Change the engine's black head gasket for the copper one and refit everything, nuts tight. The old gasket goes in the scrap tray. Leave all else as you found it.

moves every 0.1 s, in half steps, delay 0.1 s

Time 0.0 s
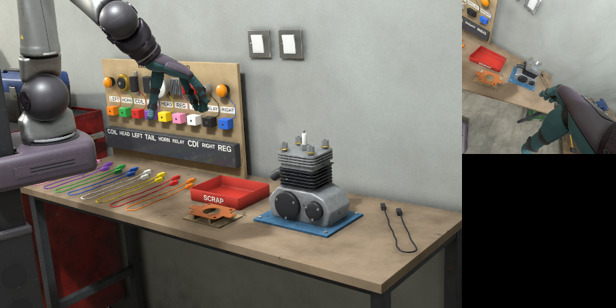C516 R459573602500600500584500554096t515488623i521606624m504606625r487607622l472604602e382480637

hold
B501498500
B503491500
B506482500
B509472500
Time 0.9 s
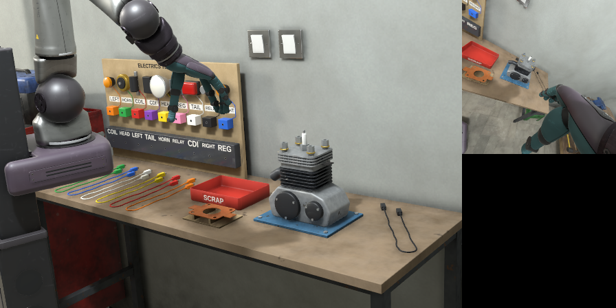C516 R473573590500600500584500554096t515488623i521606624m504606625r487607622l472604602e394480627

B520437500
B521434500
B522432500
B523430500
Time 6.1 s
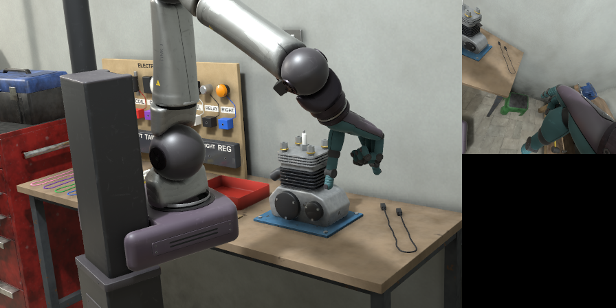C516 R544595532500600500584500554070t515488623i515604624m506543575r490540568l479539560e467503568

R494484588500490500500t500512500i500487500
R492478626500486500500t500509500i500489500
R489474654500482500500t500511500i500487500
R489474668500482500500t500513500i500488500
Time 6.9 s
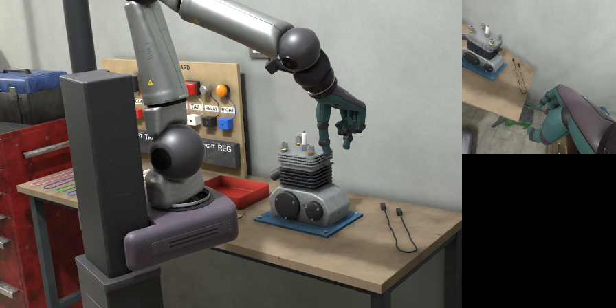C516 R542590570500600499575501566026t515516625i515571625m506543575r490540567l479539560e450503580

R487492677502482499500t501514497i502481495m500500498r500501498l500500498e467508507
R489494677502480499500t500502500i500498500m500501500r500500499l501500500
R488496675502480499500t501518496i502486496m500500498r500500498l500500499
R488498675502480499500t499498501i498509502m500500501r500500501l500500501
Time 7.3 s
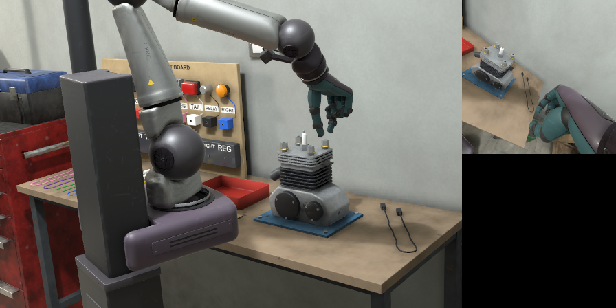C516 R541588598500600499568501573009t516527623i516559623m506543573r490540565l479539559e443504582

R488500675502480499500
R489500677502480499500t499492502i498511502
R490500674502480499500
R491498668502482499500
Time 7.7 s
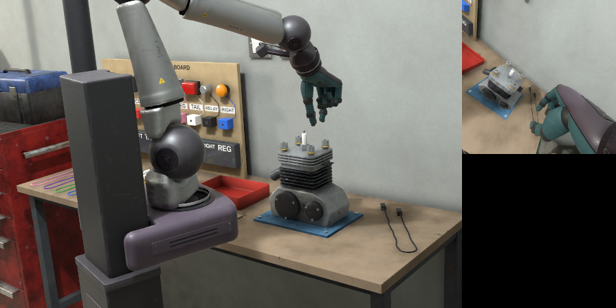C516 R539588626500600499559501580014t515526624i515567625m506544574r490540566l479539560e448503577

R491498645502484499500
R493496614502488499500
R496498571
R497498536
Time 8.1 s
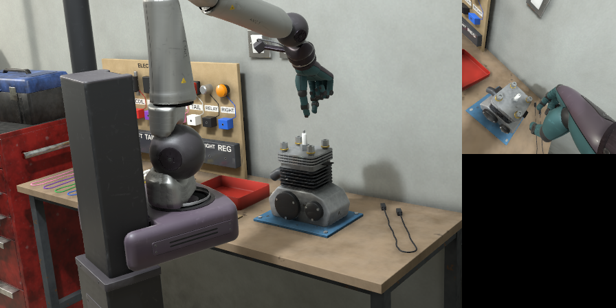C516 R538588650500600499552501586016t515525625i515569625m506544574r490540566l479539560e464502573

hold
hold
hold
hold
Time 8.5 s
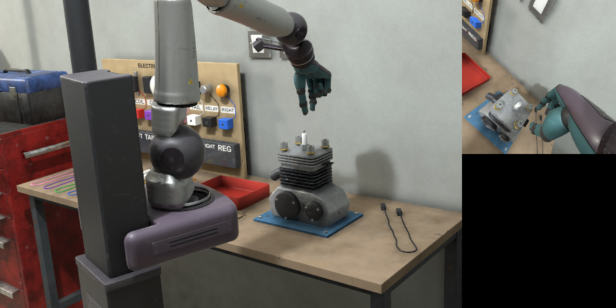C516 R538588655500600500551500586016t515525625i515569625m506544574r490540566l479539560e468503572

hold
hold
R500498494
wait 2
R499498496
hold
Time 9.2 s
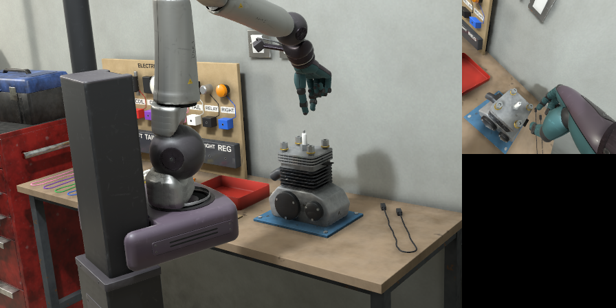C516 R538588655500600500551500586016t515525625i515569625m506544574r490540566l479539560e468503572

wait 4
R499502498500516500500
R499508496500534500500
R497512497500554500500
R497516497500566500500
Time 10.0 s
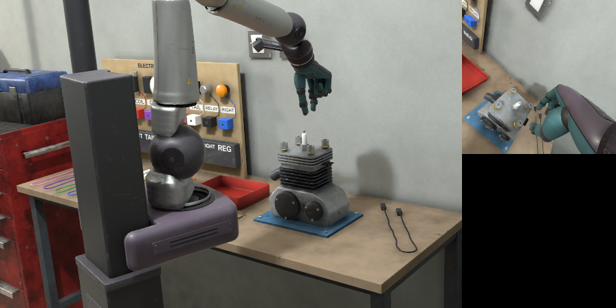C516 R538588655500600500556500583016t515525625i515569625m506544574r490540566l479539560e467502573

R497514497500572500500
R499514496502578499500
R499516496502582499500
R501516498501584498500
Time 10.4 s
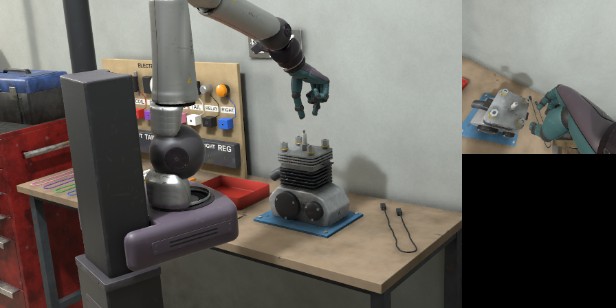C516 R537591654499600499582501557016t515525625i515569625m506544574r490540566l478539560e466502574

R503518497499596498500
R503522497499610498500
R503524497499624498500
R501526498499630496500
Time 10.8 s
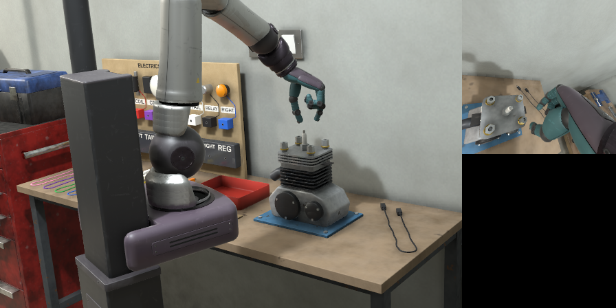C516 R537594654498600500599502510016t515525625i515569625m506544574r490540566l478539560e474503578

R501528496499634496500
R499530496498634499500e592550598
R497530495498634501500e585556595
R497530495498634501500e577558587
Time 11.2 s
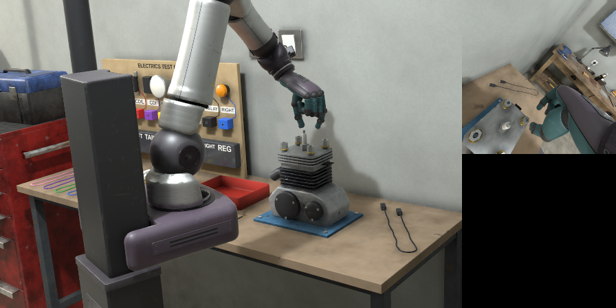C516 R538598654500600501582500442016t515525625i515569625m506544574r490540566l479539560e489509591

R497528495498628501500e566556576
R498526494498620501500e545550567
R498530494498594501500e526538553
R499538496500562500500e511526543
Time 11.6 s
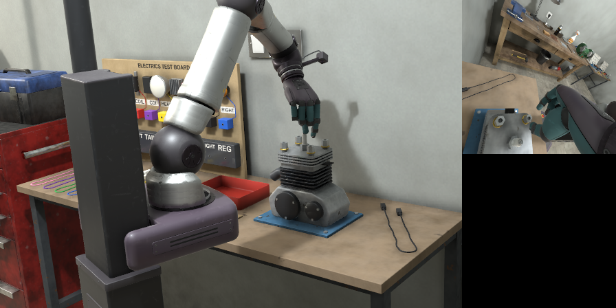C516 R537603654500600500524500403016t515525625i515569625m506544574r490540566l479539560e499517604

R497540497500532500500e502516532
R499538496e496510524
R499528496e496508518
hold
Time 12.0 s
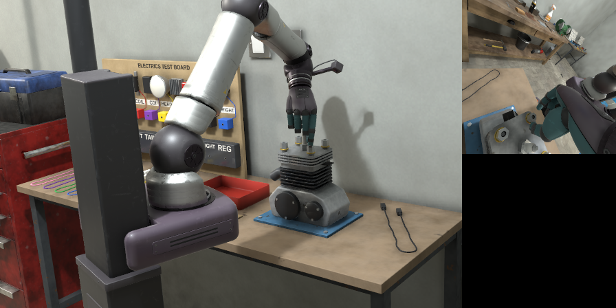C516 R537609654500600500497500400016t515525625i515569625m506544574r490540566l479539560e501521610

hold
hold
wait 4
R501504498
R501510498t500507500i500496500
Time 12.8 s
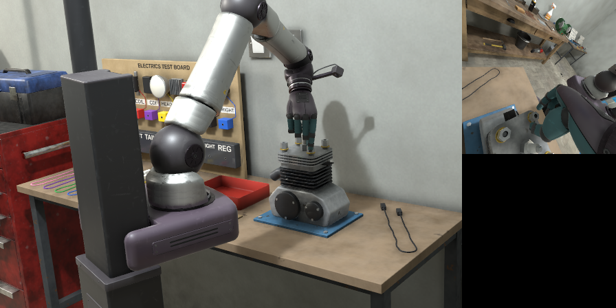C516 R537611654500600500497500400016t515525625i515569625m506544574r490540566l479539560e500521611

hold
R501506498t500506500i500496500
Rt500504500i500495500
Rt500500499
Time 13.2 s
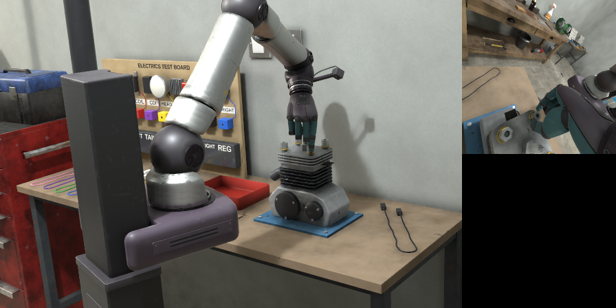C516 R538613654500600500497500400009t515530625i515566625m506543574r490540566l479539560e501522611

Ri500495500
Rt501507498i501496499m500500499r500500499l500500499
Rt502515496i502489496m500500497r500500497l500500498
Rt502523493i503482493l501500497
